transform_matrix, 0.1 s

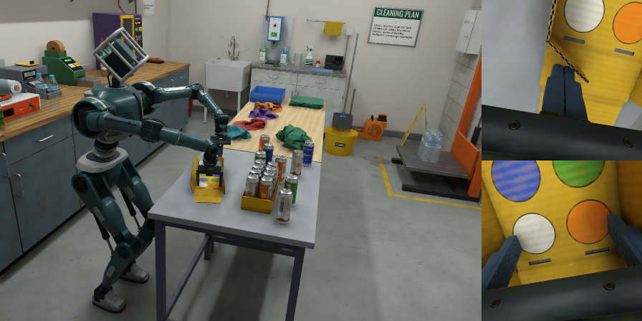R 521 -2 836, -6 19 -98, 95 32 0, 96. L 479 259 870, 7 -20 -98, -95 -32 0, 0. Base. Camera 1101 -1555 1659, -25 89 -39, 95 29 7
right matrix: -0.311 0.948 -0.064 0.521 0.929 0.318 0.192 -0.002 0.202 0.001 -0.979 0.836; gripper: 0.096
left matrix: 0.315 -0.946 0.073 0.479 -0.925 -0.323 -0.201 0.259 0.213 -0.004 -0.977 0.870; gripper: 0.000
base: 0.000 0.000 0.000

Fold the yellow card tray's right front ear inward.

right matrix: -0.310 0.948 -0.066 0.520 0.929 0.317 0.192 -0.002 0.204 -0.002 -0.979 0.823
left matrix: 0.315 -0.947 0.065 0.477 -0.924 -0.321 -0.205 0.231 0.215 0.005 -0.977 0.869; gripper: 0.005
